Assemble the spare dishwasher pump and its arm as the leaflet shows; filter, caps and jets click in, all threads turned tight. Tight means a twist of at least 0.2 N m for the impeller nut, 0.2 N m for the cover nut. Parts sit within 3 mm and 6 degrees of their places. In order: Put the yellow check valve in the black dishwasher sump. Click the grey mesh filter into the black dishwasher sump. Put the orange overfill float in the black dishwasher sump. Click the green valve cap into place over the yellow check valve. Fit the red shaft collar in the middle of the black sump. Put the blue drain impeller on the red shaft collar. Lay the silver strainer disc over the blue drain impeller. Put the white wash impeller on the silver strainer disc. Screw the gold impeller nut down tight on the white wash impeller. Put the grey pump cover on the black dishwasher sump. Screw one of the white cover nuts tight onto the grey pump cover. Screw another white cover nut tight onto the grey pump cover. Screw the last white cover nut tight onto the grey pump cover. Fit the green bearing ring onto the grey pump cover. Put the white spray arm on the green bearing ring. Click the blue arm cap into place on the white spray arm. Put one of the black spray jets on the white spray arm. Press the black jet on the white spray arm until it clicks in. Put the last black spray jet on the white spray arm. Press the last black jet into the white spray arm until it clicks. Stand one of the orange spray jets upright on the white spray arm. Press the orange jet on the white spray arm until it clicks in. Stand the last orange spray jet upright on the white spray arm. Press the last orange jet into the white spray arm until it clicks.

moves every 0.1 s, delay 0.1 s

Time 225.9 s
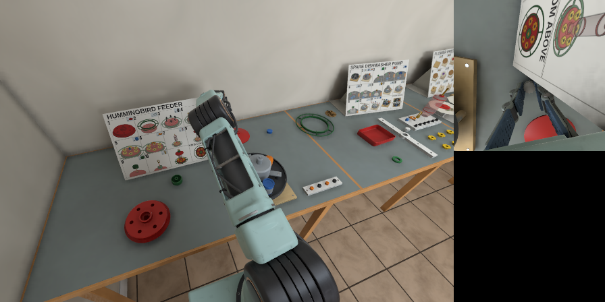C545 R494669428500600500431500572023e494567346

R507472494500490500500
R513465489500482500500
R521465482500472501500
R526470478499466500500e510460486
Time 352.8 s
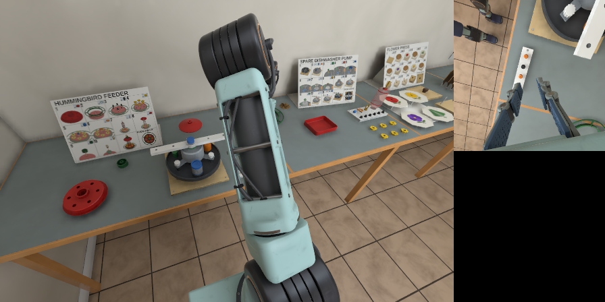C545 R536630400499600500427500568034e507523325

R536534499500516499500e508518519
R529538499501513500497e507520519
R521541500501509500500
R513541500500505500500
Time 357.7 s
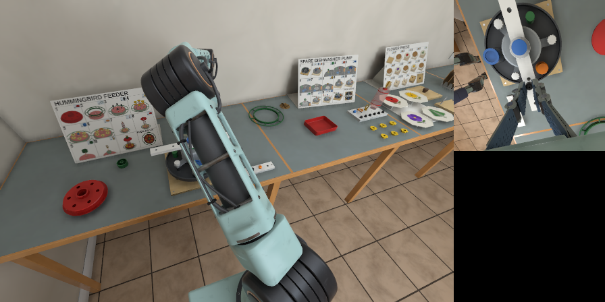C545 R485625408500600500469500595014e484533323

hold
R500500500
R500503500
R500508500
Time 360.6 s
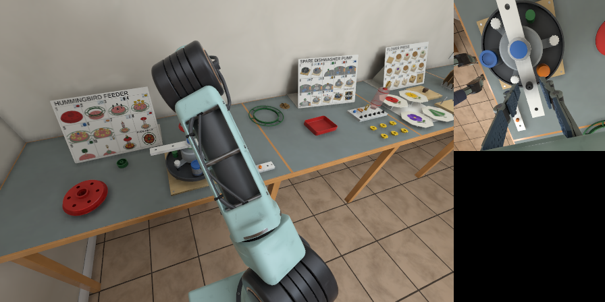C545 R484629408500600500470500595045e489532325

Re519494505
R500498500e519494504
R500493500e515495502
R500488499501500501500e509493498
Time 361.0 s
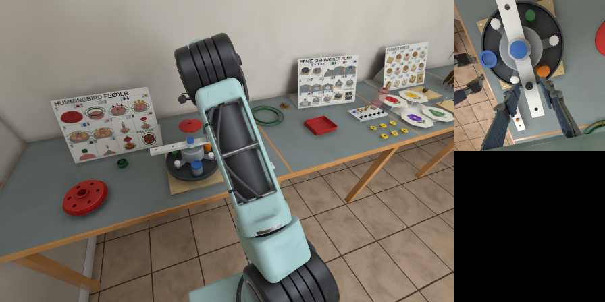C545 R484629408500600500470500595045e497529327

R500487497505500502500e506484487
R501490495510500503500
R502494494514500505500
R503499493516500506500
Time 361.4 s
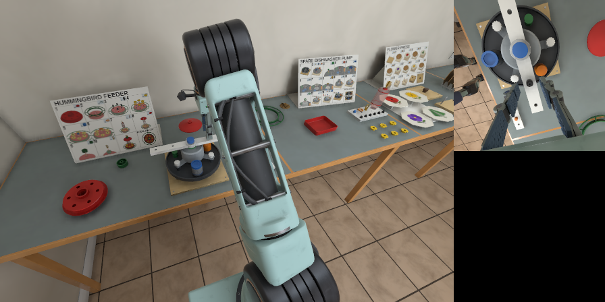C545 R485624407498600508470492595045e500522321

R502502492517500506500
R502502492517500505500
R502502492517500506500
R502503493517500506500
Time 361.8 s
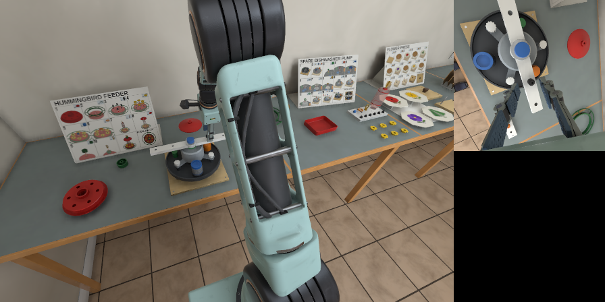C545 R486624404490594533472465589045e505511308

R503504494517501506500
R502504494517500506500
R503504495516500505500
R504504496514500505500
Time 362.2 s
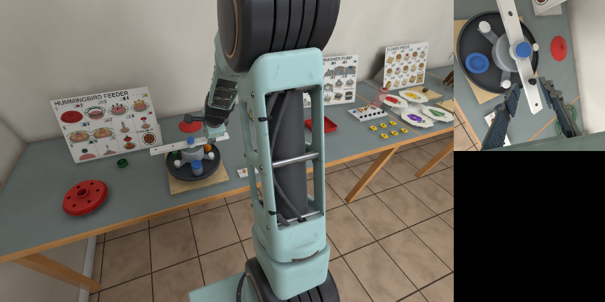C545 R486626401482581556476441577045e516506303

R502504497514500505500
R501505496516500506500e530511520
R500505496517500506500
R501506496518500507500
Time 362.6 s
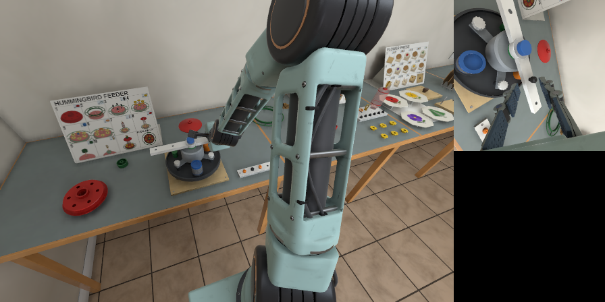C545 R488628399478565573480424562045e529509309

R500507497518499507500
R500507497517499506500
R500507498517500506500
R501508499518500506500
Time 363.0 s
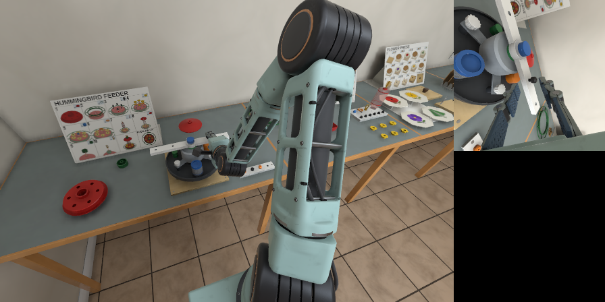C545 R488631397472542586488409540045e536520323

R501509499518500506500
R501509499518500506500
R500509499516500505500
R500508499514500504500
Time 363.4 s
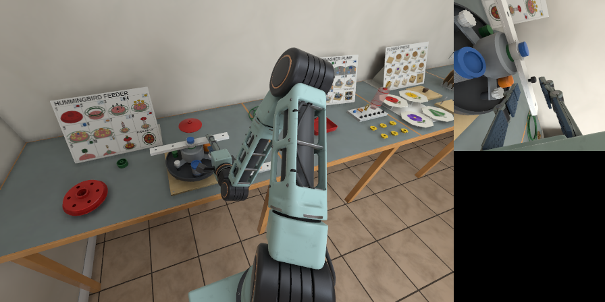C545 R488634396470515594496401515045e539541340

R500506499510500503500
hold
hold
hold
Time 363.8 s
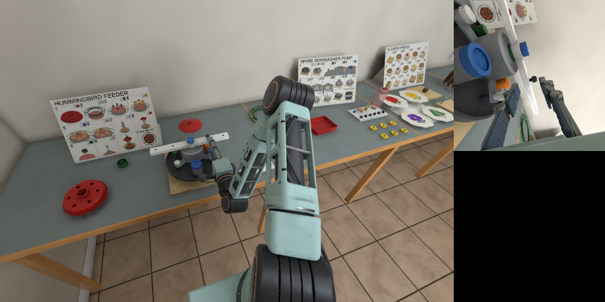C545 R488636395469500595501400500045e538555347

R500501500500500500500
hold
hold
R498499506
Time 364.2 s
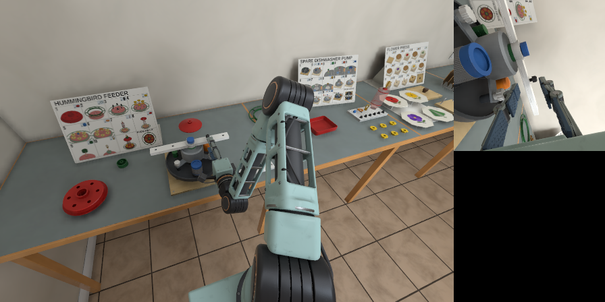C545 R488636395469500595501400500045e538555347

R496499513
R494499516
R494500516
R495500515
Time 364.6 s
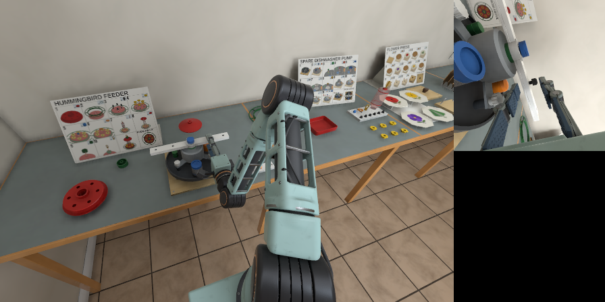C545 R487636401470500595501400500045e537555347

R495500513
R497500508
R499500503500500500460
R500500502500500500460
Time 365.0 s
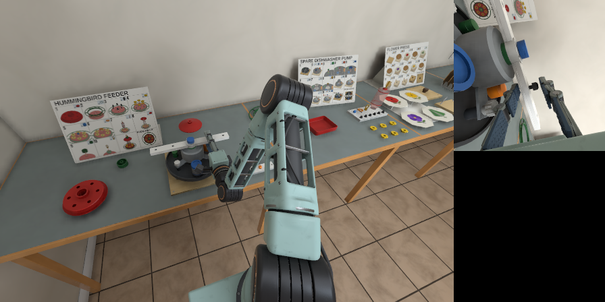C545 R485636406469500595501400500045e537554347

R500501501500500500460
R500501500500500500467
R500500499
hold
